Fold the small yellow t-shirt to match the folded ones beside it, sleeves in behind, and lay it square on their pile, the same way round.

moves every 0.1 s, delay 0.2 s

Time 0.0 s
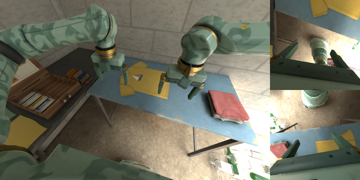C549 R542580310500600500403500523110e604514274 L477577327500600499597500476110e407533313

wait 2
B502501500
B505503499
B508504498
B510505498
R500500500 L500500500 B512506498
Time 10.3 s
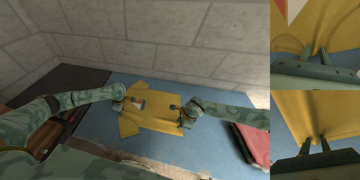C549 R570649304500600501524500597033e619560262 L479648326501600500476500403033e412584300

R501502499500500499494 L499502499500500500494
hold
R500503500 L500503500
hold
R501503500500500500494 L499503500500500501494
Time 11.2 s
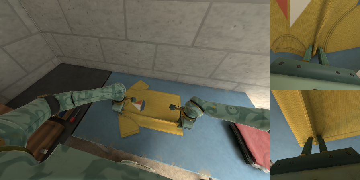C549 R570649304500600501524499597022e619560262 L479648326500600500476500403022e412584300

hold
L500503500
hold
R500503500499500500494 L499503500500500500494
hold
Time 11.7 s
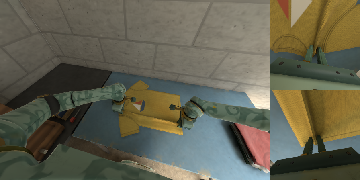C549 R570649303500600501524499597016e619560262 L479648326500600500476500403016e412584300

R501503500500500500500
hold
R500502500500500500496 L499503499499500501497
L499503499499500501497
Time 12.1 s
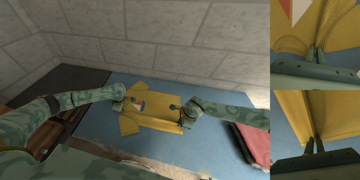C549 R570649304500600500524500597011e619560262 L479648326501600500475501403011e411584300

R501503500500500500503
L499503500500499500500
R500503499500500500495
L499503499500500500500
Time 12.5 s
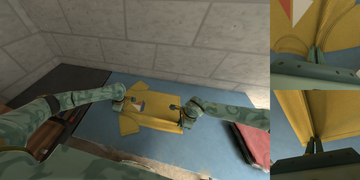C549 R570649304500600500524500597007e619560262 L479648326500600500476500403007e412584300

hold
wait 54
R501502499 L499502500
R501498499 L499499499
R500494499 L499494499
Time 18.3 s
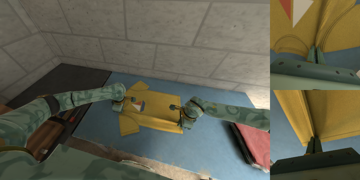C549 R570649303500600500524500597003e619560262 L479648326501600500476500403007e411584300

R500488499 L499489499500500500495
R500484499 L499485499
R500482498 L500481499
R500481499 L499480499500500501500
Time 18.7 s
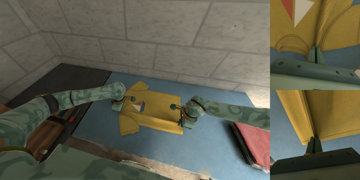C549 R570645303500600500524500597003e620557261 L478645326501600500476500403004e410582300

R500480498 L499480499
R500479498 L499480499
R500479498 L499479499
R500480499 L500480498
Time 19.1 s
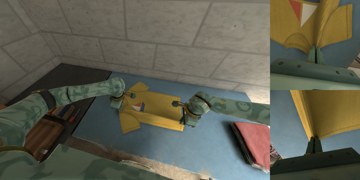C549 R570636302500600501524500597003e622552260 L478636325500600500476500403004e409577303

R500482499 L499482499
R500484498 L499484499
R500487499 L499487499
R500490499 L500490499
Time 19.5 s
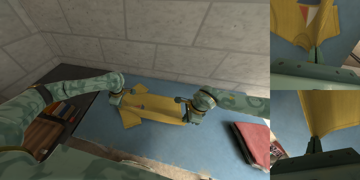C549 R570628302500600500524500597003e623548259 L478627325500600500476500403004e408573305

R501494499499500500500 L500495499
L500498500
R500500500
hold
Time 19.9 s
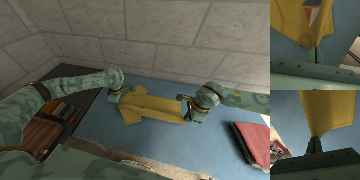C549 R570624302500600500524500597003e624546259 L478624325500600500476500403004e408571306

hold
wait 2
R500498499 L500498499
R500496498 L499496499
R500493498 L499493498
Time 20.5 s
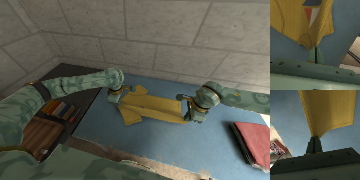C549 R570624302500600500524500597003e624546259 L478624325500600500476500403004e408571306

R500491498 L499491497
R499489497 L499489497
R499487496 L499487497
R499485495 L498485496
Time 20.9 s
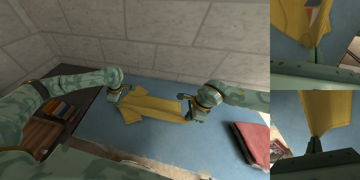C549 R570620301500600500524500597003e624544258 L478620324500600500476500403004e407569306

R499483494 L498483495
R499482494 L499482494
R499481493500499499500 L498480493
R499479492 L497479492
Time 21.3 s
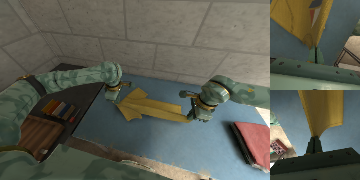C549 R570612299500600500524500597003e626541256 L477611322500600500476500403004e406564308

R498477491 L498478491
R498477490 L498477491e498487503
R498477490 L497476491
R498476489 L497476489
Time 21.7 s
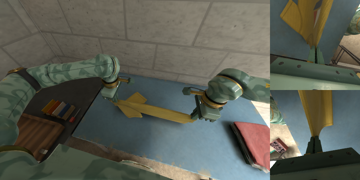C549 R569603295500600500524499597003e627536254 L476603318500600500476500403004e405558309

R498475488 L497476488
R497475487 L497475488
R497475487 L496475488
R497475487 L496475487
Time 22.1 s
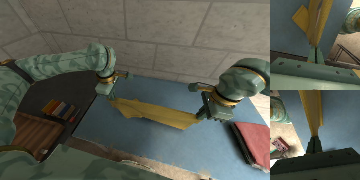C549 R568592291500600501524499597003e628531251 L475592314500600500476500403004e403549310

R497476487 L496476487
R497477486 L496477487
R497477485 L497477486
R497478485 L497477485
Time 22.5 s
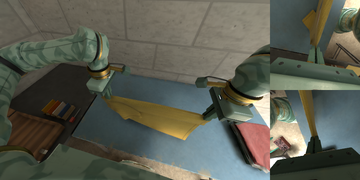C549 R566580284500600500524500597003e629526248 L473580307500600500476500403004e402540310

R497479485 L496479485e499486499
R497480485 L496480485e498485498
R497482485 L496481486e498485498
R497483486 L496483486e499484497
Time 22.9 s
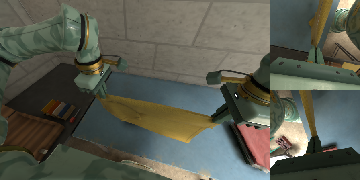C549 R565572278500600500524500597003e629521246 L472571301500600500476500403004e401532309

R497484486 L497484486e498484497
R497485487e500494497 L497485487e499486497
R497487487e499493496 L497487488
R497489489e498491496 L497488489
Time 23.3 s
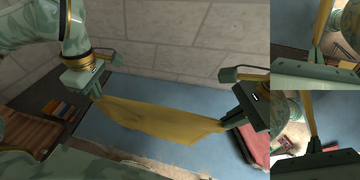C549 R563565273500600500524500597003e629518244 L470565296500600500476500403004e401526308

R498490491 L498490490
R498492491 L498492492e497485494
R499493493 L498493493e493482491
R499495495 L499494495e495484492
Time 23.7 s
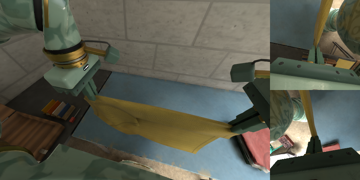C549 R562560268500600500524500597003e629515242 L469559291500600500476500403004e400520306

R499496497 L499496497e496489494
L499498498
R500499499
hold
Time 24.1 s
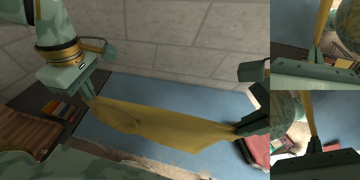C549 R562559267500600500524500597003e629514242 L469558290500600500476500403004e399515304

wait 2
R500500499500500499500
hold
R500500500
hold
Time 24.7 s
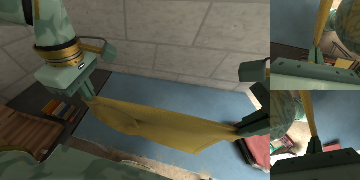C549 R562559267500600500524500597003e629514242 L469558290500600500476500403004e399515304

R500501500 L500501500
R501503501 L500503502
R501506503 L500506504
R501509506 L501509506
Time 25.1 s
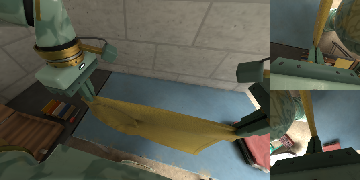C549 R562560267501600500524500597003e629514242 L469559290500600500476500403004e399516304

R502511508 L502511508
R503512510 L502512511500500499500
R504513513 L503513513
R504514516 L503514515
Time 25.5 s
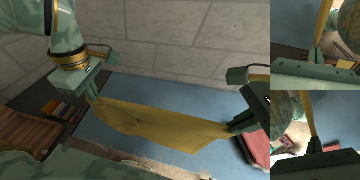C549 R563564270501600500524500597003e629517243 L470564294500600499476499403004e399520305

R504515518 L504515518
R505516520 L505516521
R505517522 L506517522
R505518523 L506518522
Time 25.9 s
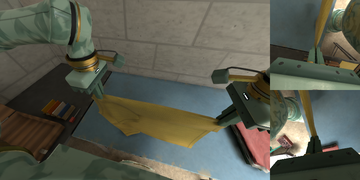C549 R565572280501600499524500597003e629520246 L472572303500600499476499403004e400526308

R506519522 L505519522
R506520522 L505520523
R505520522 L505520522
R505520523 L505521522
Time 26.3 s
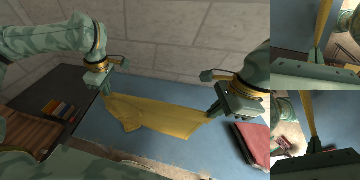C549 R567580288501600499524500597003e628524250 L474579312500600499476499403004e402533310

R505519522 L505520522
R505519520501500501500 L505519521
R505519519 L504519519
R505518518 L504518518
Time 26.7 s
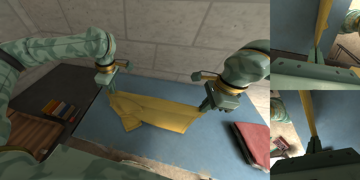C549 R570589298500600500524500597003e626529254 L477589321500600499476499403004e405540312

R504516517 L504516517
R503514515 L503515515
R503513513 L503513513
R503511511 L503511511
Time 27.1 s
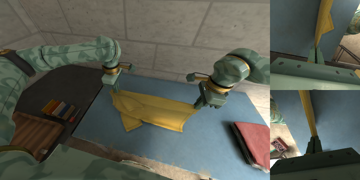C549 R571597305500600500524500597003e625532257 L478597329500600499476499403004e407546313

R502509509 L502509509
R502507506 L501506507
R501505504 L501504504
hold
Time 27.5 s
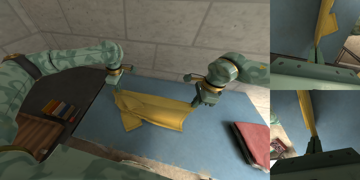C549 R573602310500600500524500597003e623535260 L479601333501600500476500403004e409549313

hold
hold
R500499500
hold
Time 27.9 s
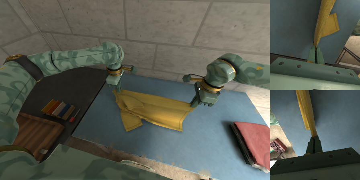C549 R573602310500600500524500597003e623535260 L480602333501600500476500403004e409549313

hold
L499499500
hold
hold
hold
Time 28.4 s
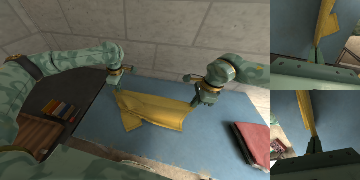C549 R573602310500600500524500597003e623535260 L479601334501600500476500403004e409549313

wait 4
R500499499 L500499499e501503500
Le501503501
L500499499
R500499500e501502501 L500498500e500503503
R500498499e502504501 Le500505504
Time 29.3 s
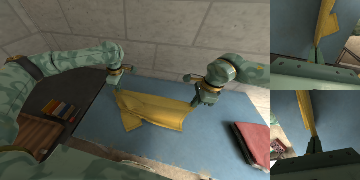C549 R573601310500600500524500597003e623535260 L480600333501600500476500403004e409549313

Re503508500 Le500506505
Re502508501 Le500505505
Re502509502 Le500506505
Re502510502 Le500507505
